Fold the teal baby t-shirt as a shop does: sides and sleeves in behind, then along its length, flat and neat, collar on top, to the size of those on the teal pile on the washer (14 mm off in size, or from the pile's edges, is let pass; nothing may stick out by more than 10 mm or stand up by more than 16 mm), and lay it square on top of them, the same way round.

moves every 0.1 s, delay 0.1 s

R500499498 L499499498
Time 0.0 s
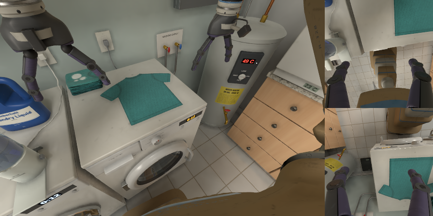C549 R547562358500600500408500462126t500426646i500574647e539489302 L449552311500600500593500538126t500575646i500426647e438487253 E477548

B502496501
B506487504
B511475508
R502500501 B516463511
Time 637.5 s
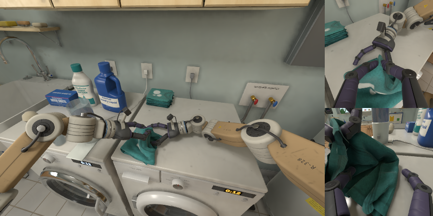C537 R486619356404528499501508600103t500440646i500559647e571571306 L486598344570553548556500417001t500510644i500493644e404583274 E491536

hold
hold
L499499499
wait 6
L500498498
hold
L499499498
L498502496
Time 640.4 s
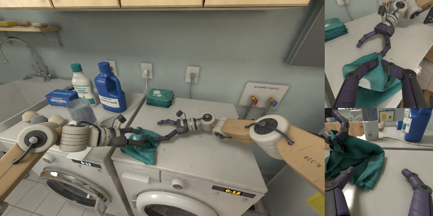C537 R500618363405531508511507599103t500440646i500559647e579568307 L482602340571552548556500417001t500510644i500493644e400588269 E491536

R520497502
R520497501
R519497501500501500500t500504500i500497500
R519497501499502499500
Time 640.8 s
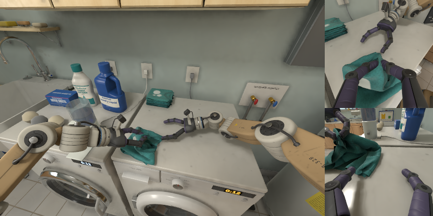C537 R507618365405531508511508599103t500440646i500559647e581569306 L482602340571552548556500417001t500510644i500493644e400587269 E491536

R519496500498503499500t500505500i500497500
R519496500498503498500i500497500
R519496501498502498500t500502500i500499500
R519496501498502498500t500505501i500489501
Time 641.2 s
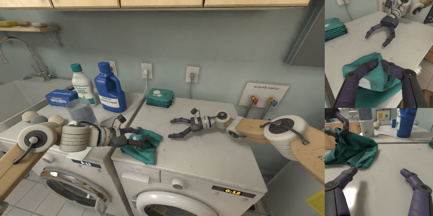C537 R515617366406533511515510598094t500445646i500556647e587566305 L482602340571552548556500417001t500510644i500493644e400587269 E491536

R516496500499502499500t500502500i500497500
R508497499t500502499i500497499
R502498498t500501499i500498499
Rt500502500
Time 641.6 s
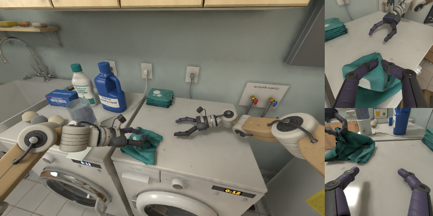C537 R522617367407535512517511598085t500449646i500550647e590565305 L482602340571552548556500417001t500510644i500493644e400587269 E491536

Rt500501500i500497500
Rt500510500i500484499
Rt500502500i500496500
Ri500504500
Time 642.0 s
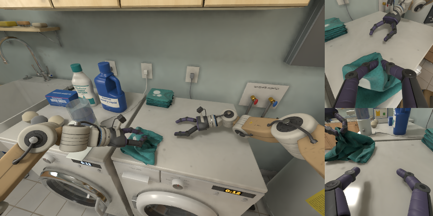C537 R522617367407535512517511598070t500455646i500541646e590565305 L482602340571552548556500417001t500510644i500493644e400587269 E491536

Ri500508500
hold
hold
hold
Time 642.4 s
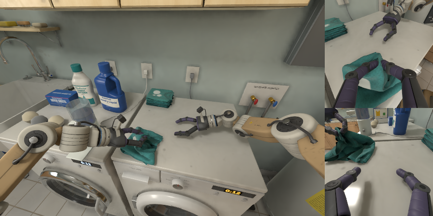C537 R522617367407535512517511598079t500452646i500548646e590565305 L482602340571552548556500417001t500510644i500493644e400587269 E491536

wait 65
R496496493500501499500t500501500i500499500
R494496488499502497500t500505500i500495500
R494496486499502497500t500506500i500492500
R494496486499501497500t500503500i500495500
